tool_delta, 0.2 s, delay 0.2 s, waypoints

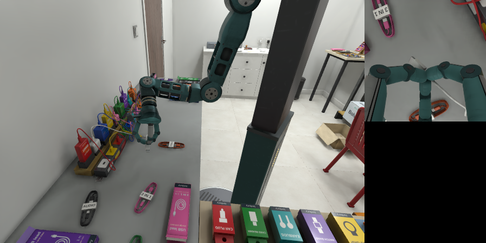R -137 488 607, -9 93 -36, -36 30 88, 0, tips 0 -6 135, 8 5 137, -9 5 137. Base. Camera 580, 1 53 85, 100 -1 0

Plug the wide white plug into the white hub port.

R565475496462516441499t500509494i484491486m516491486 B500500500
